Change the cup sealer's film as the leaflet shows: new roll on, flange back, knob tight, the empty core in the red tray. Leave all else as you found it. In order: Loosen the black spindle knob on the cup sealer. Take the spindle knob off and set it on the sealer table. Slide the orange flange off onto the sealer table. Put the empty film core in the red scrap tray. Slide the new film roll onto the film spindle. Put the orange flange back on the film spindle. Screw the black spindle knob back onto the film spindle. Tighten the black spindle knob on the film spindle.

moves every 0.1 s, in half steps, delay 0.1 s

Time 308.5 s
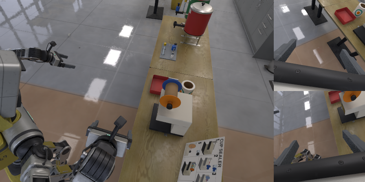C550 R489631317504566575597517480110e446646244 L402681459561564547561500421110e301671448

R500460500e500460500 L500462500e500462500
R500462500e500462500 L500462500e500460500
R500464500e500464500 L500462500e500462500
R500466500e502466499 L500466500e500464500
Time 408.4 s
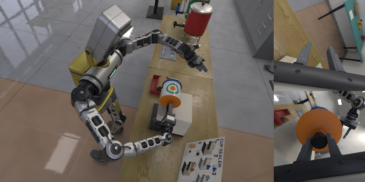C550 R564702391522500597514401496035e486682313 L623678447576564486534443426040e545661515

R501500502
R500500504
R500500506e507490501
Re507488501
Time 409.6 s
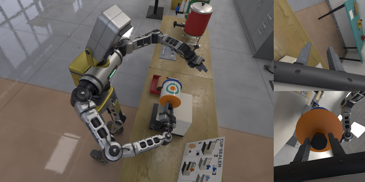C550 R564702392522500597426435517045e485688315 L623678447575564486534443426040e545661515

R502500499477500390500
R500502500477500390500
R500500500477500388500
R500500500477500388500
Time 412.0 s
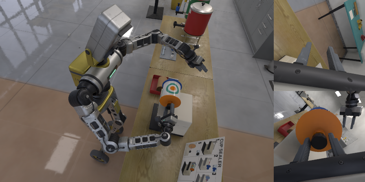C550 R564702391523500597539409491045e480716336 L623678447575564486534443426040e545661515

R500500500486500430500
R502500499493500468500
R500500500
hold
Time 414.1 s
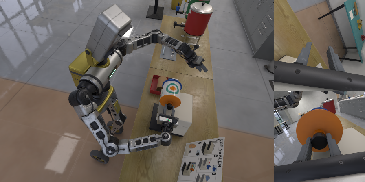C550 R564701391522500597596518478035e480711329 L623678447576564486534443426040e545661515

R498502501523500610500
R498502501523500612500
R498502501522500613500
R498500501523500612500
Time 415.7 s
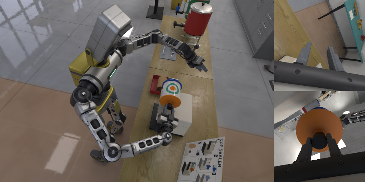C550 R564702392522500598409463520035e484691316 L623678447576564486534443426040e545661515

R500500500523500610500
R500500500523500610500
R500500500522500608500
R500500500521500602500e511464495
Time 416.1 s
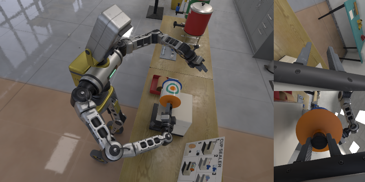C550 R564702392522500598466406507035e486685314 L623678447576564486534443426040e545661515

R500500500515500572500
R500500500505500533500e506480498
R500500500501500508500
hold
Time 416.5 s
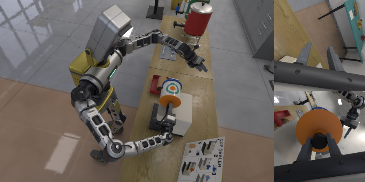C550 R564702392522500598517402496035e487679313 L623678447576564486534443426040e545661515

R500500500500500500510
R500500500500500500509
Re502490499
hold
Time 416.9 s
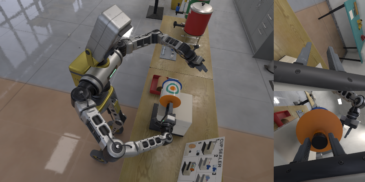C550 R564702392522500598518402496045e487679313 L623678447576564486534443426040e545661514

R500500500
R500502500494500476500e500498500
R500500500486500436500
R500500500481500408500
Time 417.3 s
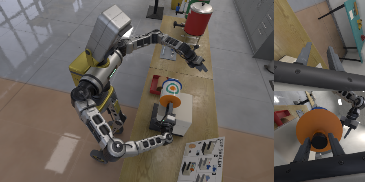C550 R564702392522500598512401497044e488678313 L623678447576564486534443426040e545661514

R500500500478500396500
R500500500477500390500
R500500500477500388500
R500500500477500388500
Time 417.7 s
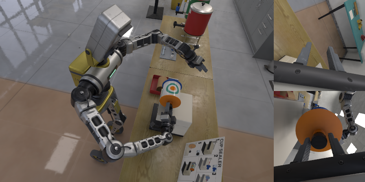C550 R564702392522500598443419513044e486683314 L623678447575564486534443426040e545661514

R500500500477500388500
R500500500477500390500
R500500500477500390500
R500500500477500390500
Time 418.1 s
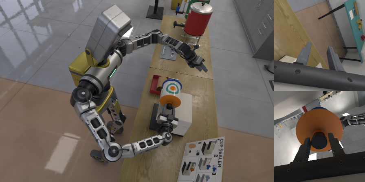C550 R564702392522500597403490522044e484690315 L623678447575564486534443426040e545661515

R500500500477500388500
R500500500477500388500
R501500502477500390500
R500500500477500390500
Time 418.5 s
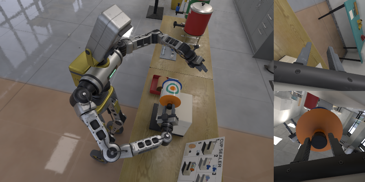C550 R564702392522500597428567517044e482696317 L623678447575564486534443426040e545661515

R500500500477500388500
R500500500477500388500
R500500500477500390500
R501500502477500390500
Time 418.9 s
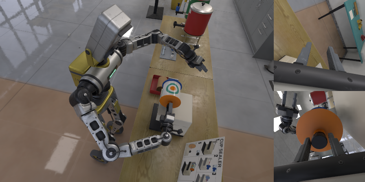C550 R564702392522500598500600500044e481702321 L623678447576564486534443426040e545661515

R500500500477500390500
R500500500477500388500
R500500500477500388500
R501500502477500390500
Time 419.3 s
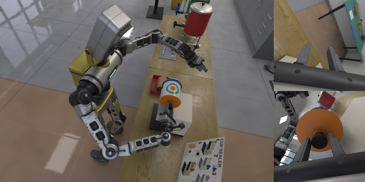C550 R564702392522500597572567483044e481707325 L623678447575564486534443426040e545661515

R498500501477500390500
R500500500477500388500
R500500500477500388500
R500500500477500388500
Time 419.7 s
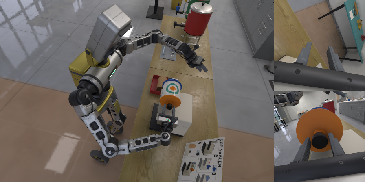C550 R563702392522500597597490478044e480711329 L623678447576564486534443426040e545661515

R500500500477500390500
R500498500477500390500
R501500502475500389500
R501500502476500393500
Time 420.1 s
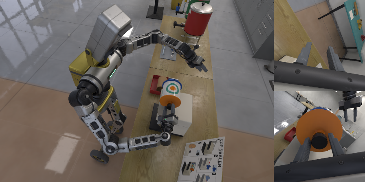C550 R564702392523500597558420486044e480714333 L623678447576564486534443426040e545661515

R500500500479498398500
R500500500485500428500
R500500500492500466500
hold
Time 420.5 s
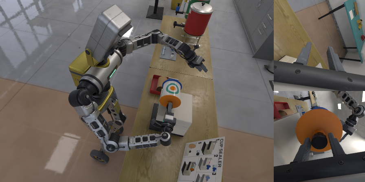C550 R564702392522500597493400502044e481716337 L623678447575564486534443426040e545661515

hold
R500500500501500502460
R500500500501500502460
R500500500500500500460
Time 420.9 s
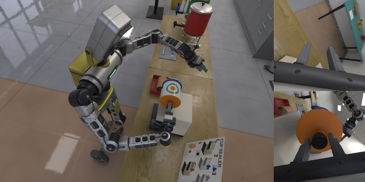C550 R564702392522500597490401503042e481716337 L623678447576564486534443426040e545661515

R500500500500500500490
R500500500500500500490
R500500500500500500490
hold
R500500500505500528500
R500500500515500572500
R500500500521500602500
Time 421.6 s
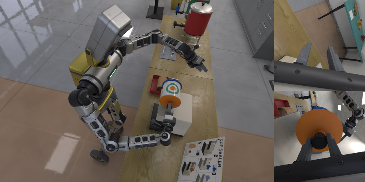C550 R564702392522500598497400501035e481716337 L623678447576564486534443426040e545661515

R500500500523500610500
R500500500523500612500
R500500500523500612500
R500500500523500612500
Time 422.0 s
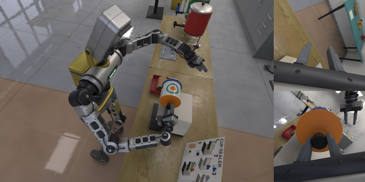C550 R564702392522500598567428485035e481713333 L623678447576564486534443426040e545661515

R500500500523502612500
R500500500523502612500
R500502500523500612500
R500502500523500612500
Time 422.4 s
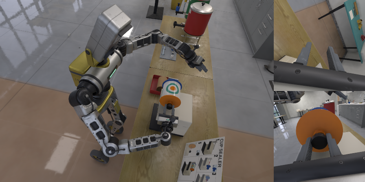C550 R564702392522500598597503478035e481710329 L623678447575564486534443426040e545661515

R498502501523500610500
R498502501523500610500
R498500501523500612500
R498500501522500613500
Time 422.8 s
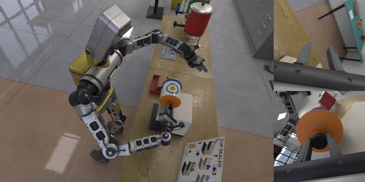C550 R564702392522500598564576486035e481707325 L623678447575564486534443426040e545661515

R498500501522500613500
R498500501523500612500
R498500501523500610500
R498500501523500610500e507468480
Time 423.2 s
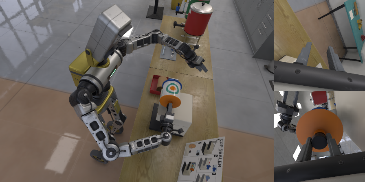C550 R564702392522500597487599503035e481702321 L623678447575564486534443426040e545661515

R498500501523500612500
R498500501523500612500
R498500501523500610500
R498500501523500610500
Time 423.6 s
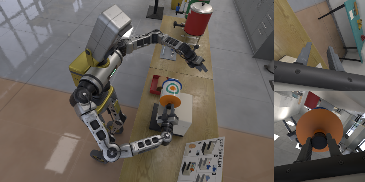C550 R564702392523500597420557519035e483696317 L623678447575564486534443426040e545661515

R498500501523500612500
R498500501523500612500
R500500500523500612500
R500500500521500600500
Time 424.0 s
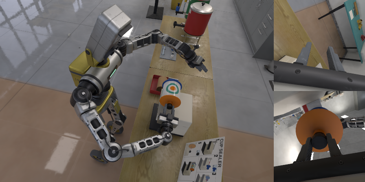C550 R564702392522500597405477522035e484690315 L623678447575564486534443426040e545661515

R500500500517500582500
R500500500515500572500
R500500500514500570500
R500500500515500565500
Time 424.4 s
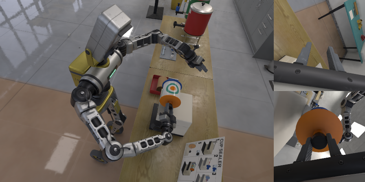C550 R564702392522500598438423514035e486685314 L623678447576564486534443426040e545661515

R500500500513500562500
R500500500512500560500
R500500500511500556500
R500500500511500556500
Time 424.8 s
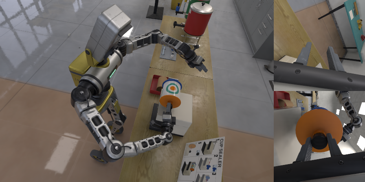C550 R564702392522500598477403505036e487682314 L623678447576564486534443426040e545661515

R500500500511502556500
R500500500509502542500
R500500500505500522500
hold
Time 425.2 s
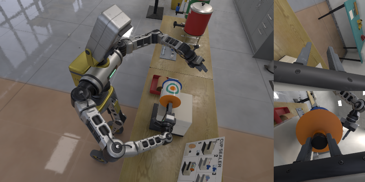C550 R564702392523500597512401497035e487679313 L623678447576564486534443426040e545661514

hold
R500500500500500504540
R500500500500500504540
R500500500501500502540
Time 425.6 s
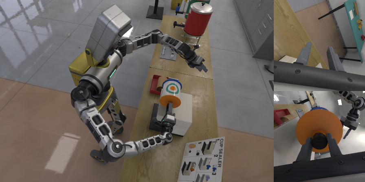C550 R564702392522500597514401497049e488679313 L623678447576564486534443426040e545661515

R500500500501500502515
hold
R500500500500500500500
hold
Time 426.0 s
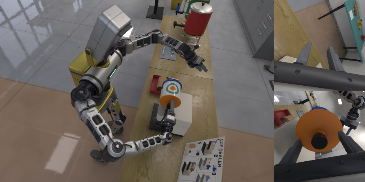C550 R564702392522500597516401496090e488679313 L623678447576564486534443426040e545661515

hold
R501500497
R498500490
R495500478
R491500458499500498500
R488500440495502493500
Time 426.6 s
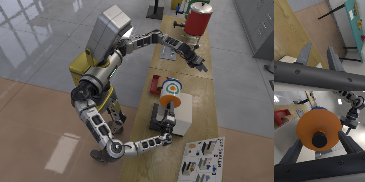C550 R563702390522500597515401496090e487679313 L623678447575564486534443426040e545661515

R484498426489506483500
R482496421479512470500
R482494421463516455500
R483492423450516443500
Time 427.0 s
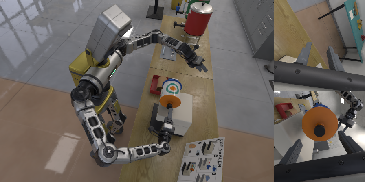C550 R560701375528506596503400505090e478676306 L623678447575564486534443426040e545661515

R483490423441514438500
R483492423436512436500
R483492425433508439500
R483492429430504443500
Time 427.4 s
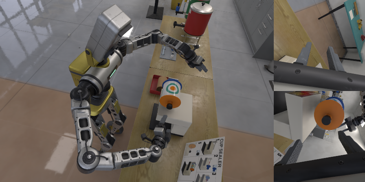C550 R556700359545528584465419546090e462668298 L623678447575564486534443426040e545661515

R486492436426500449500
R487494445423498452500
R489494448421494457500
R490494450419490463500
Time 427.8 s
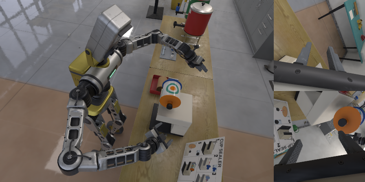C550 R552698345562548562443473578090e449661296 L623678447576564486534443426040e545661515

R490494450417490468500
R489496453416490475500
R491496458417494483500
R494496461418498487500e503478503
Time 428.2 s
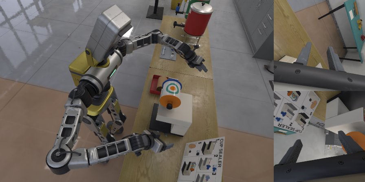C550 R549697335571562533438534570090e442656296 L623678447576564486534443426040e545661515

R497496467419500493500e519476503
R496496471423504498500e535478505
R498494475430506504500e544478505
R498494479441506505500
